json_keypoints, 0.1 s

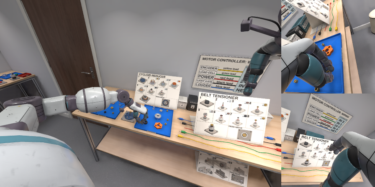R 694 0 483, 0 0 -100, 100 0 0, 119, tips 21 -13 152, 30 130 154, 6 130 155. L 595 446 60, 2 -2 -100, -72 70 -3, 2, tips 22 -46 153, 34 -68 155, 9 -69 154. Camera 153 59 666, 64 56 -53, 66 -75 0
{"right": {"points": [693.8, -0.4, 602.7, 624.2, -0.3, 482.8, 763.2, -0.2, 482.7], "thumb": [21.3, -13.5, 151.9], "index": [30.0, 129.6, 153.6], "middle": [5.7, 130.3, 154.5]}, "left": {"points": [592.4, 448.4, 179.8, 587.0, 453.9, 59.5, 602.8, 438.6, 60.1], "thumb": [21.9, -46.4, 152.7], "index": [33.6, -68.3, 154.6], "middle": [8.7, -69.4, 154.2]}}

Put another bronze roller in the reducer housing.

{"right": {"points": [693.6, -0.3, 602.8, 624.1, -0.2, 482.8, 763.1, 0.0, 482.8]}, "left": {"points": [590.5, 466.2, 201.7, 585.3, 469.7, 81.4, 601.8, 458.3, 82.0], "thumb": [22.6, -54.1, 150.4], "index": [32.6, -64.3, 153.3], "middle": [8.6, -66.2, 153.3]}}
